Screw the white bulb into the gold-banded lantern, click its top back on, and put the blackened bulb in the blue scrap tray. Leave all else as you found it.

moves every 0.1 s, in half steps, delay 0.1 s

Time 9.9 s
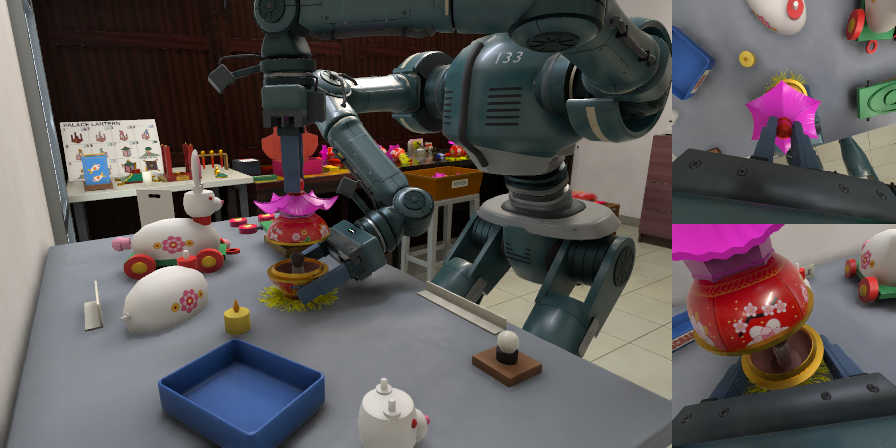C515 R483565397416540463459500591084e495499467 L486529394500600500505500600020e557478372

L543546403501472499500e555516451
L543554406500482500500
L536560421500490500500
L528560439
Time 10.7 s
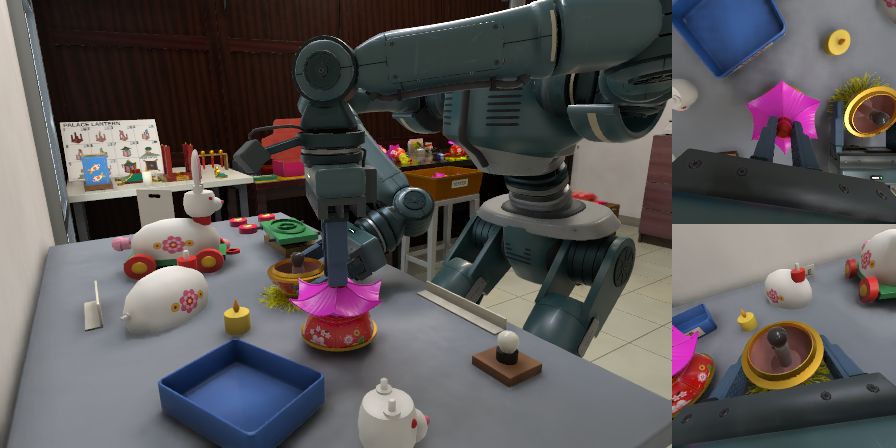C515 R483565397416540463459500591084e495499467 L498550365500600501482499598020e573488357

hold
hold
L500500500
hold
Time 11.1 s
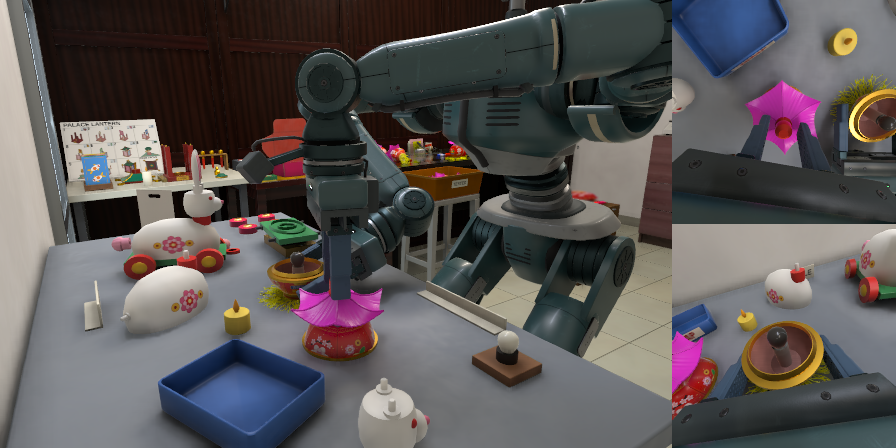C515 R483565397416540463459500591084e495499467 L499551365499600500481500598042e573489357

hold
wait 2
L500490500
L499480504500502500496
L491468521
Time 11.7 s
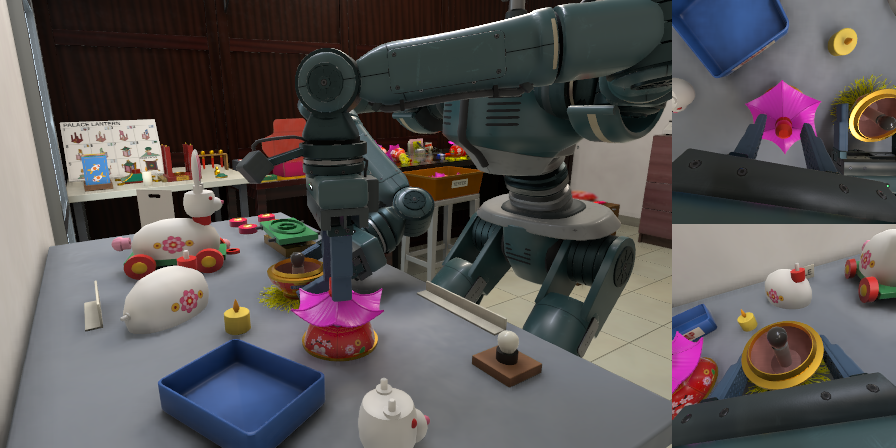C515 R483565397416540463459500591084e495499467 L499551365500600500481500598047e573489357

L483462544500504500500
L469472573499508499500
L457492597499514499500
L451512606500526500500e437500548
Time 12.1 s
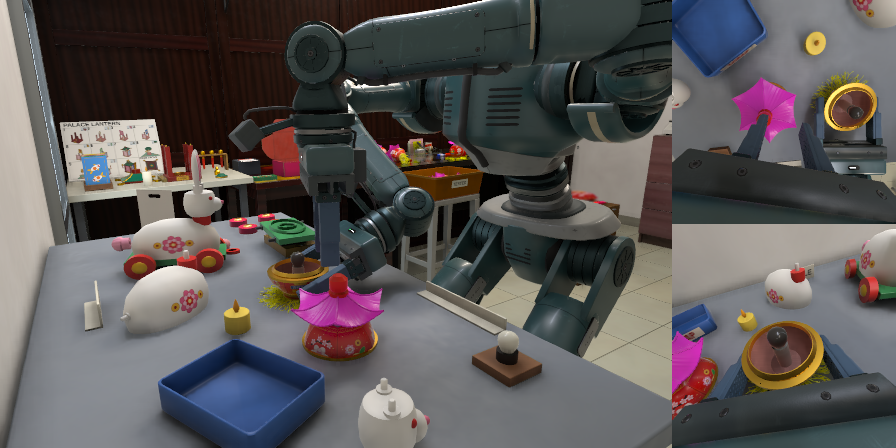C515 R483565397416540463459500591084e495499467 L495544374500600500485500599043e568485361

L456522599501536501500e439506549
L466520576501534501500
L478514549500524500500
L489508523500514500500
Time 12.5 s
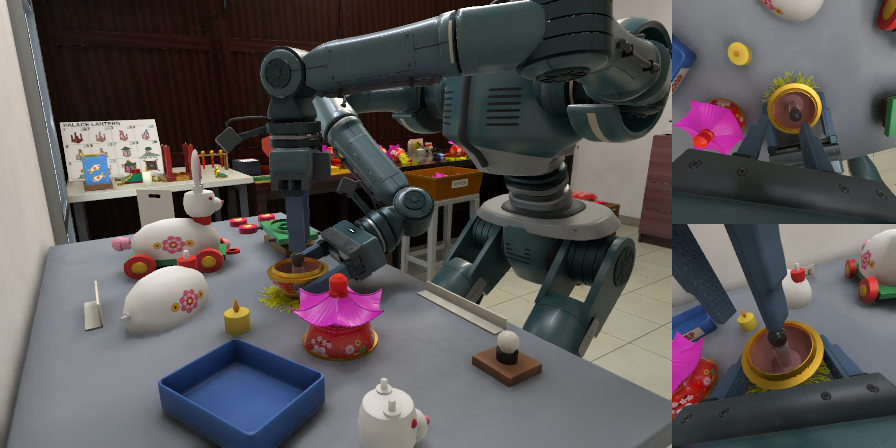C515 R483565397416540463459500591084e495499467 L485547395500600500508500600043e556487371

hold
hold
hold
L499506499
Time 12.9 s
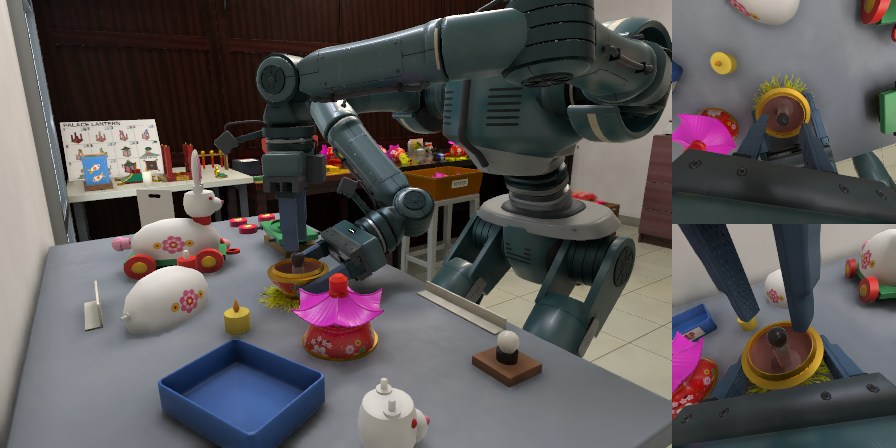C515 R483565397416540463459500591084e495499467 L484548398500600500514500599043e554487373

L499514499
L499520499
L499524499
L499524499
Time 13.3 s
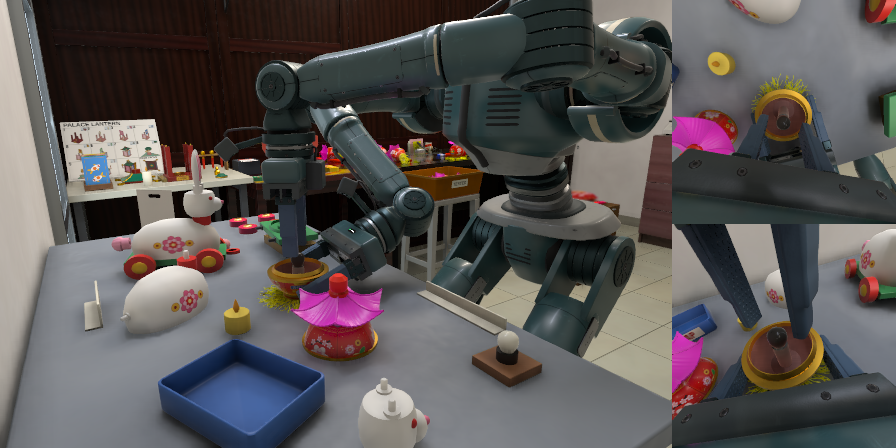C515 R483565397416540463459500591084e495499467 L484551398500600500514500599043e554489373

L500522500500500500460
L500516500500500500460
L500510500500500500460
hold
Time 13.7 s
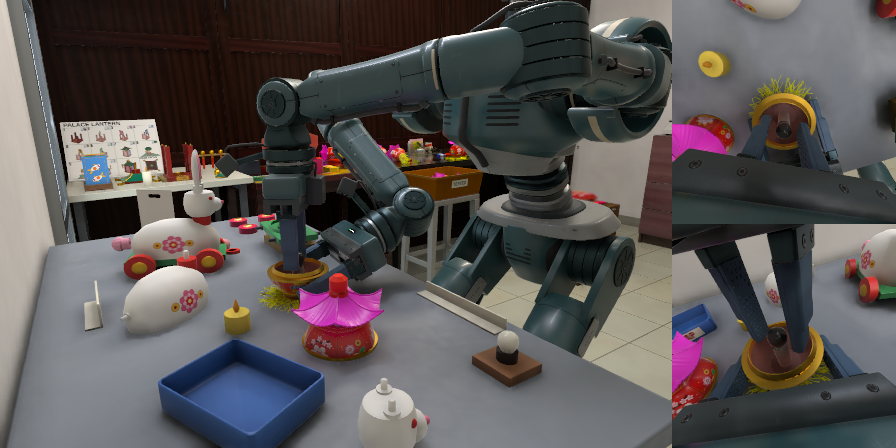C515 R483565397416540463459500591084e495499467 L484556397500600500514500599032e554491373

hold
hold
hold
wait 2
L500500500500454500500
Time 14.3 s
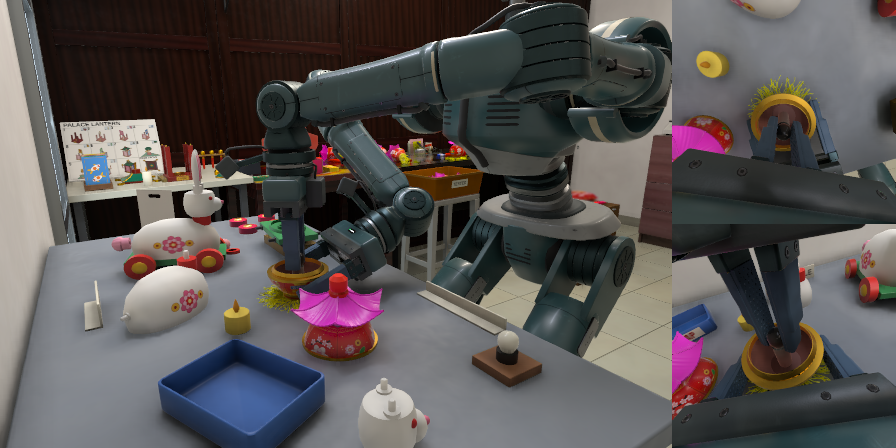C515 R483565397416540463459500591084e495499467 L484556397500600500514500599018e554491373

L500500500500408500500
L500500500500390500500
L500500500500390500500
L500500500500390500500e497490503
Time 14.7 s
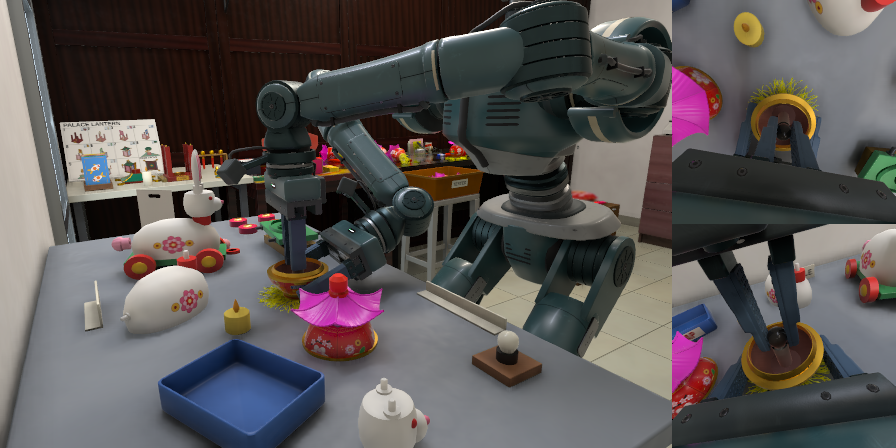C515 R483565397416540463459500591084e494499467 L484556397500600500451500587018e554491373

L500500503500390500500
L500500503500392500500
L499500504500392500500
L497500503500390500500
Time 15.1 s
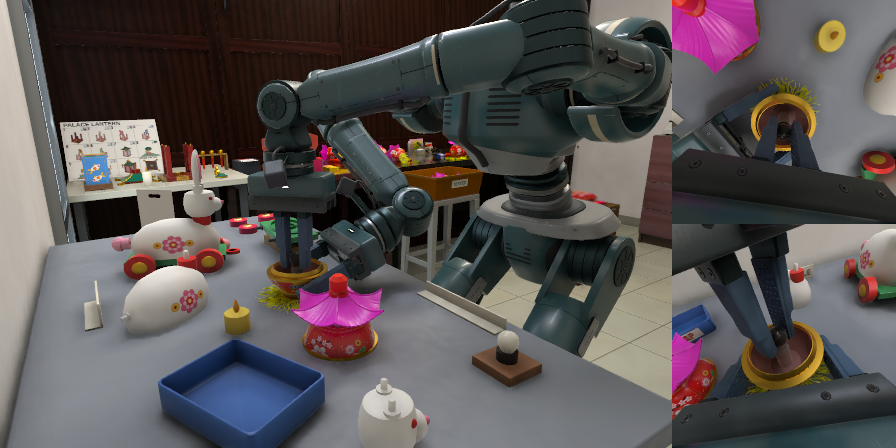C515 R483565397416540463460500591084e494499467 L484556397500600500403500523018e554489373

L497500503500390500500e497488506
L497500503500392500500
L497500503500392500500
L497500503499392501500
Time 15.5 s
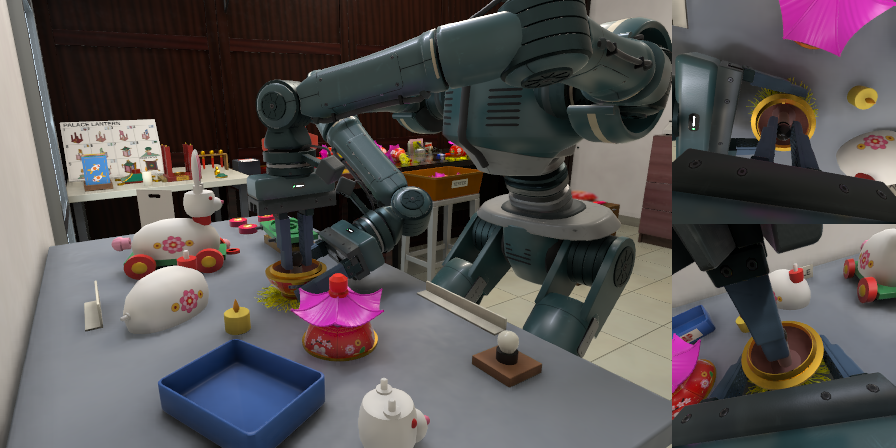C515 R483565397416540463460500592084e494499468 L484556397501600500417501444018e553487374

L496500502499392501500
L496500502500392503500
L496500499500390503500
L496500499500390500500e495486509
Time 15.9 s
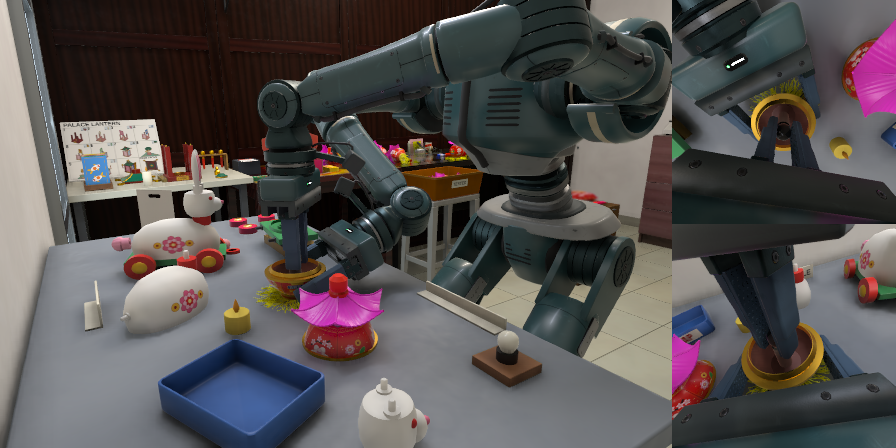C515 R482565397416540463460500592084e494499468 L484556397500600500474500403018e553485374

L496500499500390500500
L496500499499390501500
L496500496499390501500
L496500496499392501500
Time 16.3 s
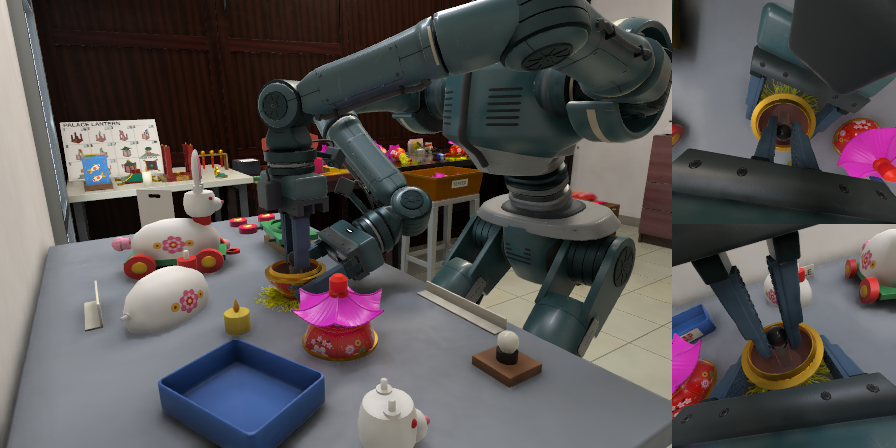C515 R482565396416540463459500591084e494499467 L484556398500600500562500422018e553482375

L496502496497390500500
L497502494497390500500
L497502494499392501500
L498502493499390501500e499478510
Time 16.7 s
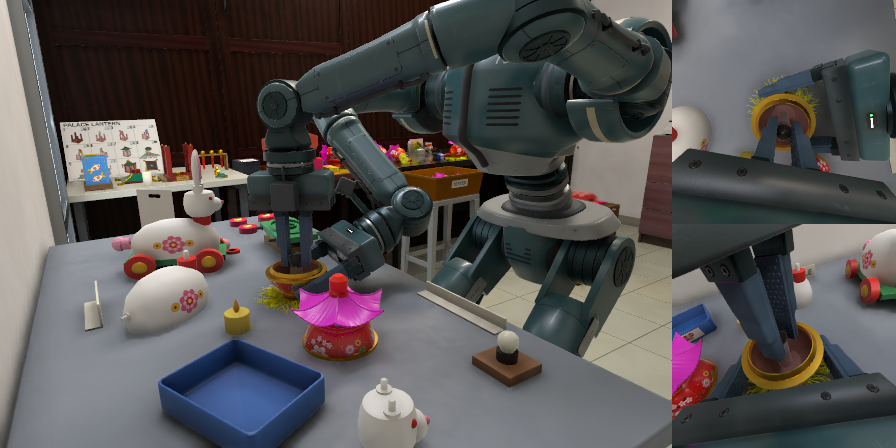C515 R483565396416540463459500591084e494499467 L484556398500600500600500493018e552480377

L500502494497390500500
L500502494499390499500
L500502494500398500500
L500502494497436500500
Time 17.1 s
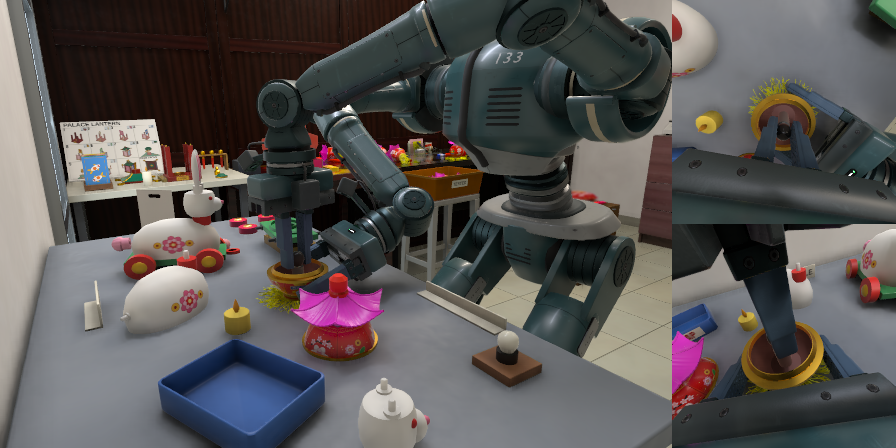C515 R483565396416540462459500591084e495499467 L484556398500600501573499568018e552476379

hold
L500502497500496500500
L500502497500500500500
L500502494500502500513
